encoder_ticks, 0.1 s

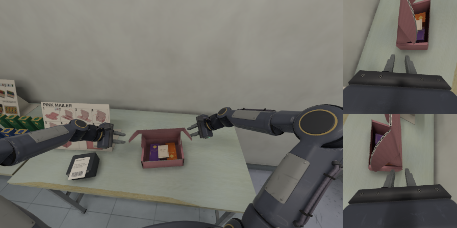R joints 27 31 22 100 17 35 -124, 539 -177 191, 34 59 -73, 91 0 42, 28. L joints 33 32 29 98 10 36 -119, 542 183 190, 34 -59 -73, -91 0 -42, 28. Torso joints 515. Base. Camera 57 -11 757, 75 -10 -66, -13 -99 0
2360,2397,2302,3181,2240,2449,637,28,2424,2416,2381,3167,2163,2456,689,28,515,0,0,2048

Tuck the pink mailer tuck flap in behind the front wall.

2347,2394,2289,3177,2236,2452,662,28,2406,2411,2366,3165,2158,2457,717,28,516,0,0,2048
